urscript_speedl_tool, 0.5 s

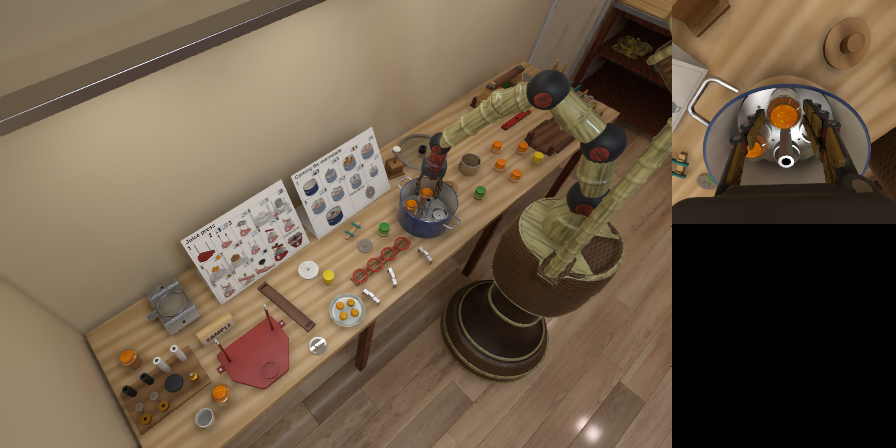R 387 1348 1114, 0 100 0, 99 0 -10, 62. Base. Camera 1435, 0 82 57, 100 0 0

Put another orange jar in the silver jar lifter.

speedl(in_tool([0.001, 0.000, 0.015, 0.00, 0.00, 0.00]), a=5)
rq_move(153)
set_base([0.000, 0.000, 0.000])
